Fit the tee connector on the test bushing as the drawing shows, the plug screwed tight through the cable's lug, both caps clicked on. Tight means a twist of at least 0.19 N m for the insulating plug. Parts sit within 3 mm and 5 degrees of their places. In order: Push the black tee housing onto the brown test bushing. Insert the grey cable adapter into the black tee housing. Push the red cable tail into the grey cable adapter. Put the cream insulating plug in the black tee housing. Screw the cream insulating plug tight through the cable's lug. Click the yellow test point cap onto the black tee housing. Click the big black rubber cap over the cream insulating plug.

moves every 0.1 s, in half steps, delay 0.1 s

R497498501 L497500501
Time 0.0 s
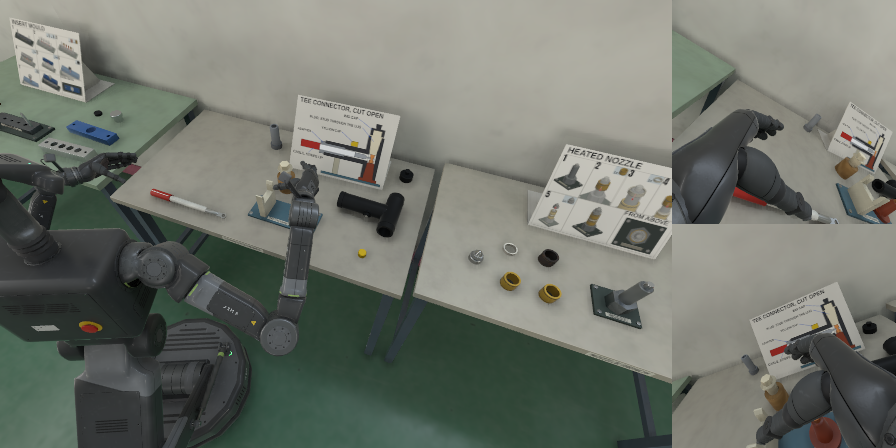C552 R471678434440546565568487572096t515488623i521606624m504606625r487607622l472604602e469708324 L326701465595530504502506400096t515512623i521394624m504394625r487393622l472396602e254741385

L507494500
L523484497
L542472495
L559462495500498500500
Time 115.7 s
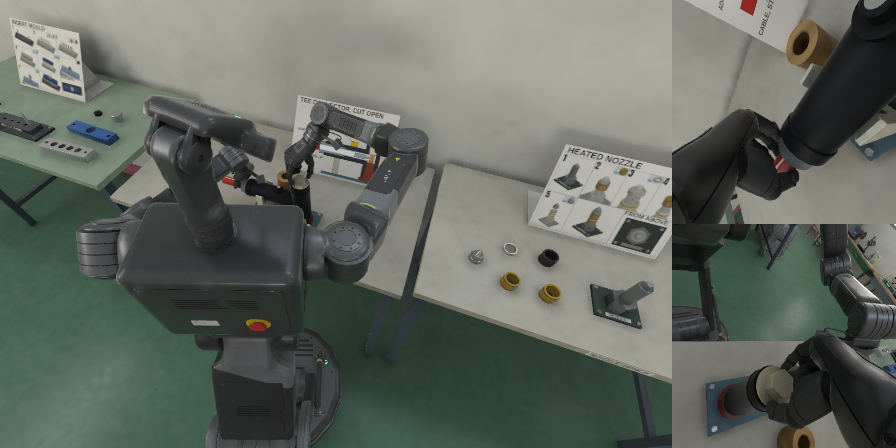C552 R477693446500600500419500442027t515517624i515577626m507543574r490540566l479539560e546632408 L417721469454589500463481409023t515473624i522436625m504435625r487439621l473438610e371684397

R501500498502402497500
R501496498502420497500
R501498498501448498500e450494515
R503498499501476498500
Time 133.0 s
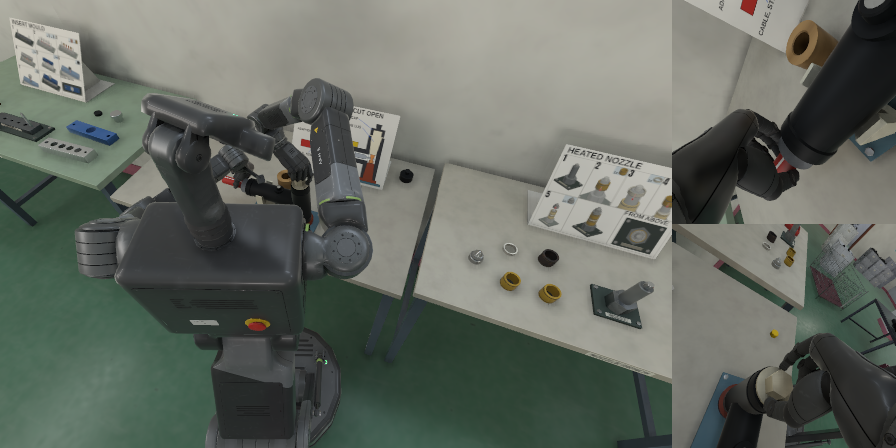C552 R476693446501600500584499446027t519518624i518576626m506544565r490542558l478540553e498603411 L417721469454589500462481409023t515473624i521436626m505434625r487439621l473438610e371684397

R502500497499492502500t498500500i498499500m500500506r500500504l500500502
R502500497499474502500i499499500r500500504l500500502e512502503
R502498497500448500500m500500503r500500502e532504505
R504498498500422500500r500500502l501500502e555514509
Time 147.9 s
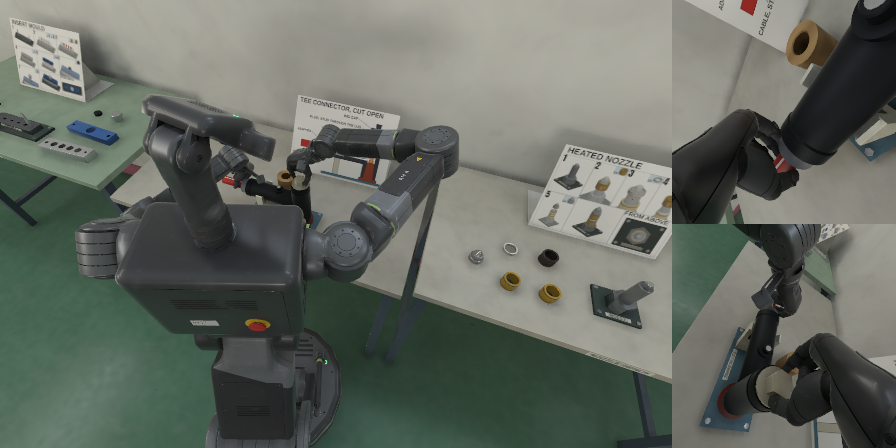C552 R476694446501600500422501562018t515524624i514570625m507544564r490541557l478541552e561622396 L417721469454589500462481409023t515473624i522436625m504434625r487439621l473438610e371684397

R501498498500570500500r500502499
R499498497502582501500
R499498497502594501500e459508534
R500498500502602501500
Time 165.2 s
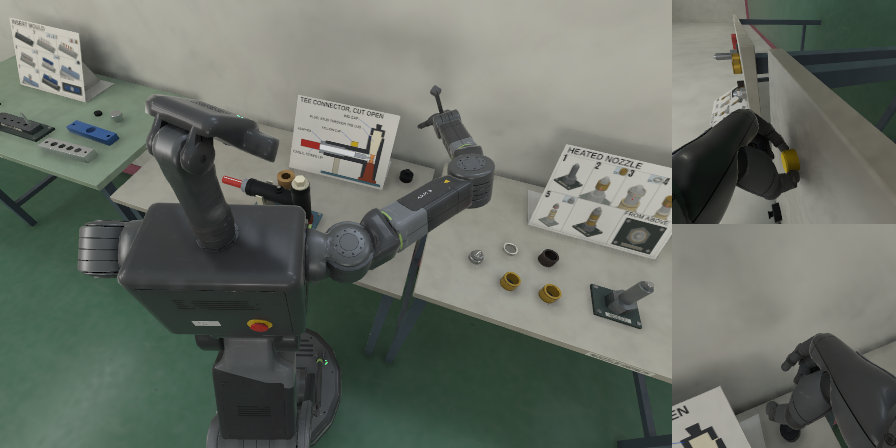C552 R588674499461570560584500554029t515516624i515577626m507544574r490540566l479539560e577627379 L530746407536563569411500546014t515474624i515433625m506456573r491460566l479461559e416698383

L498478499t503469488i505530487m500500497r500500497l500500497
L493458500i505529488m500500497r500500497
L472442505500498500500m500500497l500500498
L449434512500496500500m500500497r499500497l501499498
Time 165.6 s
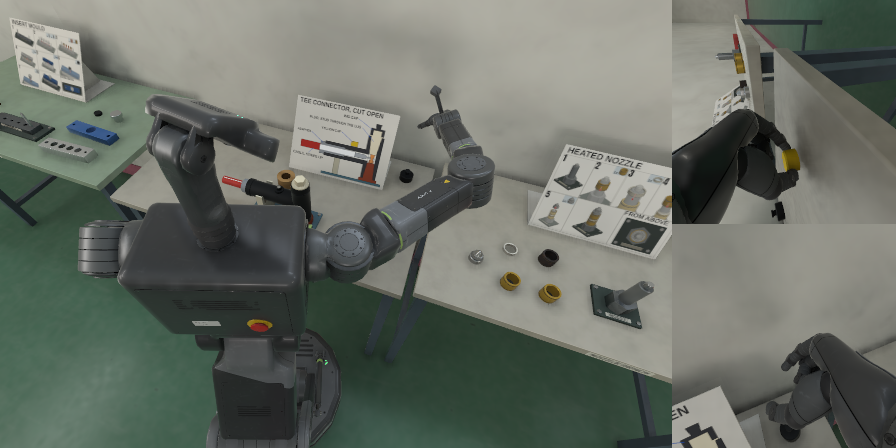C552 R588674499461570560584500554029t515516624i515577626m507544574r490540566l479539560e577627379 L530741407536563569411500546012t514472624i520434625m506456570r491460562l479460555e415697385

L426438520500494500500t507471489m500500497l501499498
L412444525500492500500
L404448525500492500500t509471489m500500497r500499498l500500498
L405450524500492500500
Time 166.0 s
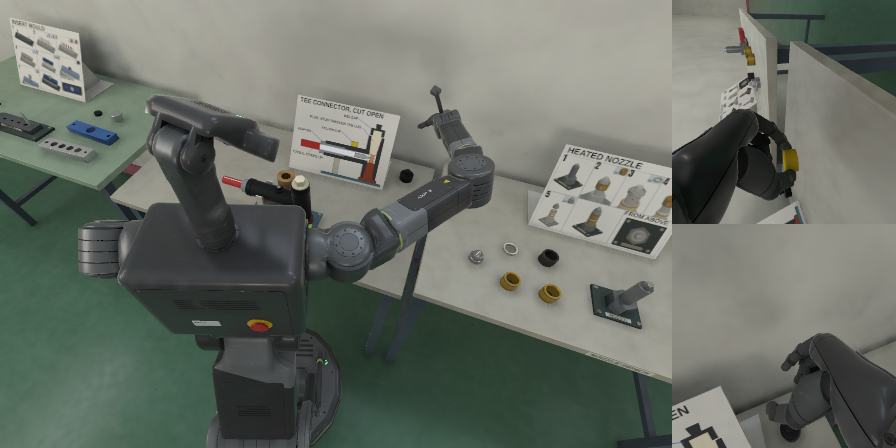C552 R588674499461570560584500554029t515516624i515577626m507544574r490540566l479539560e577627379 L516729411533563570409500542011t512472624i520434625m506456566r490460559l479460553e400695391

L406452526500492500500t509470489m500499498r500499498l500499498
L406452526500492500500
L405452528500490500500
L404452530502492501500m500499499r500498499l500499500
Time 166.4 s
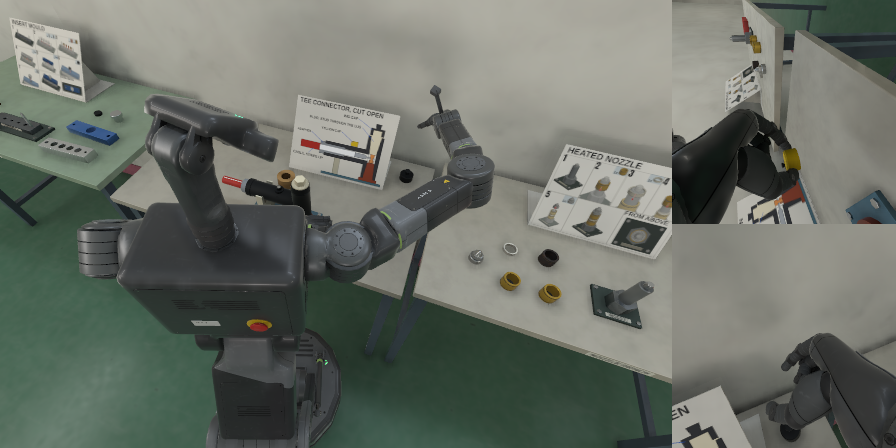C552 R588674499461570560584500554029t515516624i515577626m507544574r490540566l479539560e577627379 L496719417529563572407500537012t516472624i520434625m506456563r490459557l479459551e382691394

L405454533502492501500
L408454535500492500500
L409456537
L411460545500496500500
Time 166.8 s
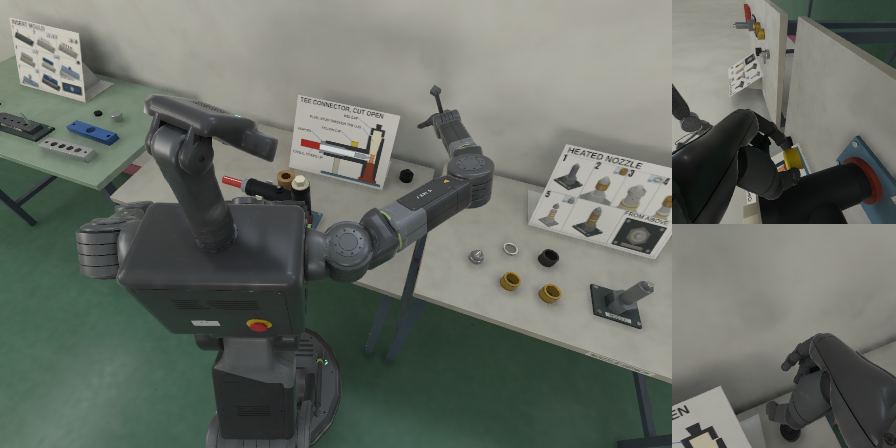C552 R588674499461570560584500554029t515516624i515577626m507544574r490540566l479539560e577627379 L476709424525563574405500532013t518472624i520434625m506455563r490457556l478458551e364682395

L418466561
L432476574499502502500
L453490584499506502500
L474498584500508500500
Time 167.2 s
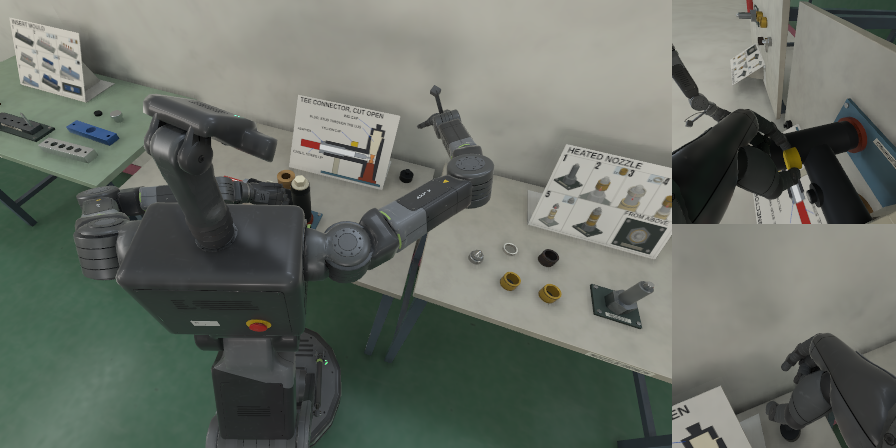C552 R588674498461570560584500554029t515516624i515577626m507544574r490540566l479539560e577627379 L459702437524563574405500531013t518472624i520434625m506455563r490457556l478458551e349668395

L489502570e507444532
L496504546500504500500t505470488i501530487e513460526
L498502520
hold
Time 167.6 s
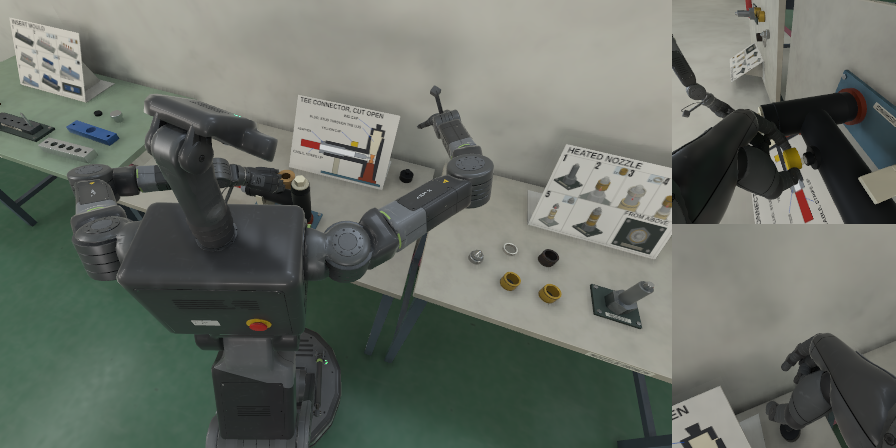C552 R588674499461570560584500554029t515516624i515577626m507544574r490540566l479539560e577627379 L456703452527563573406500535013t518472624i518434625m506455563r490457556l478458551e349656401

Lt501470488i505528489
hold
Lt497470489
Lt497471489i502530487
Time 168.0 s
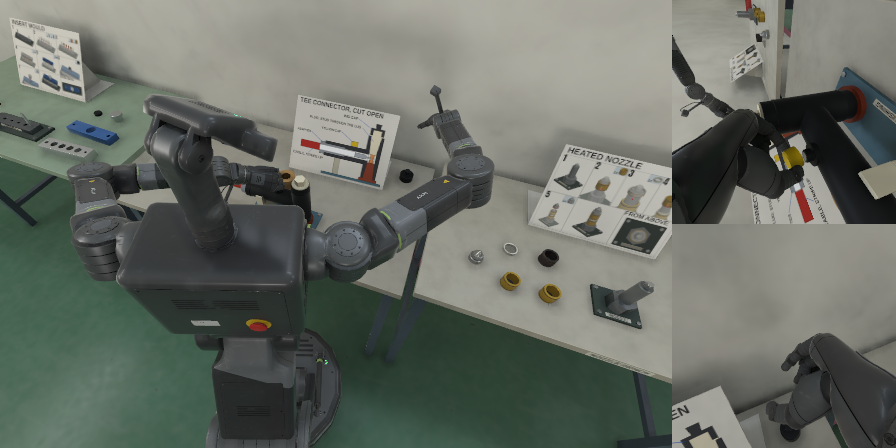C552 R588674498461570560584500554029t515516624i515577626m507544574r490540566l479539560e577627379 L456703452527563572406500535013t523472624i518434625m506455563r490457556l478458551e349655401

L501498498502500504500
L501498498506500510500
L502498497509500517500
L502498497512500523500
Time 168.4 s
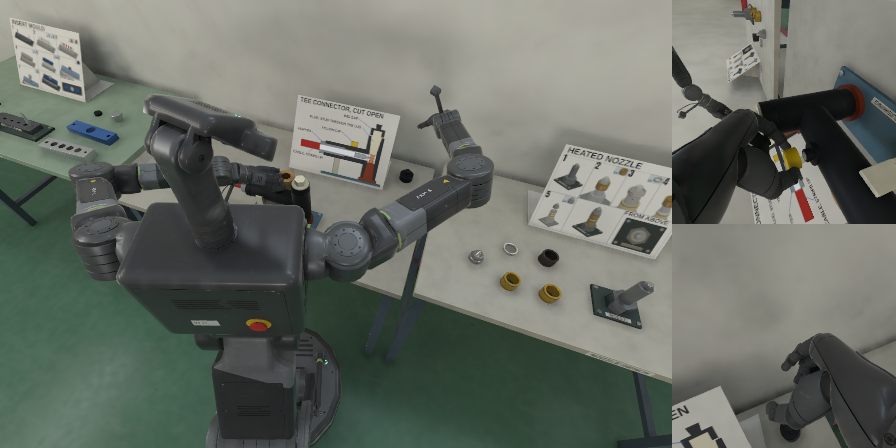C552 R588674499461570560584500554029t515516624i515577626m507544574r490540566l479539560e577627379 L456703453525563574407496535013t518472624i519434626m506455563r490457556l478458551e350656402

L504498498512500523500
L503498499511500518500
L501498498507500511500
Lt504471489
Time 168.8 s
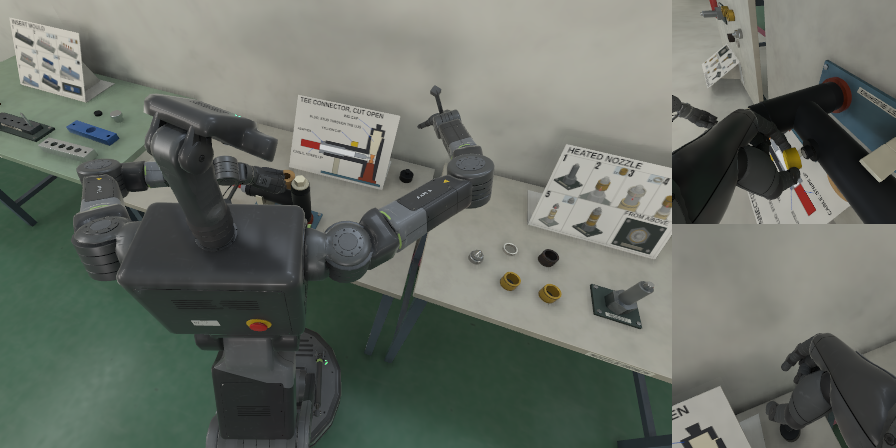C552 R588674499461570560584500554029t515516624i515577626m507544574r490540566l479539560e577627379 L457703453516560579408479534013t518472624i519434626m506455563r490457556l478458551e354656404

hold
hold
hold
L497498498499500495500
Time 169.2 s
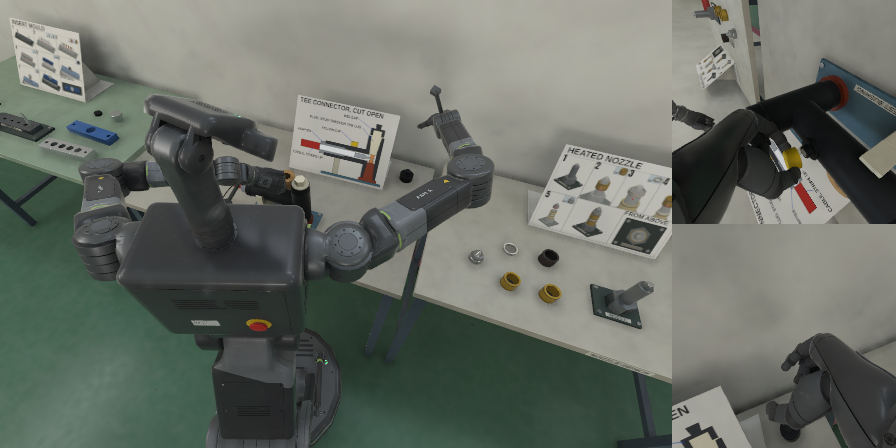C552 R588674499461570560584500554029t515516624i515577626m507544574r490540566l479539560e577627379 L457703453514559579409477534013t519472624i519434626m506455563r490457556l478458551e354656405

L495498497497500489500
L492500498497500482500
L492500498496500479500
L494500499495500481500
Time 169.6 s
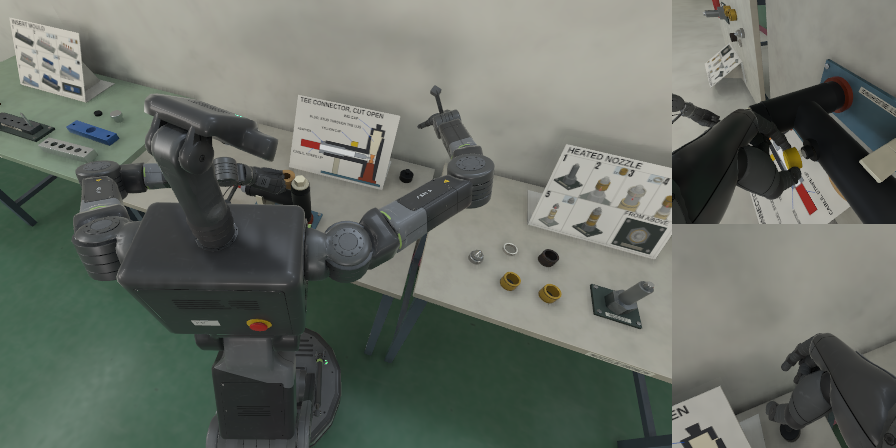C552 R588674499461570560584500554029t515516624i515577626m507544574r490540566l479539560e577627379 L456703453519559578407484534013t519472624i519434626m506455563r490457556l478458551e352657403

L497498498497500485500
hold
hold
hold
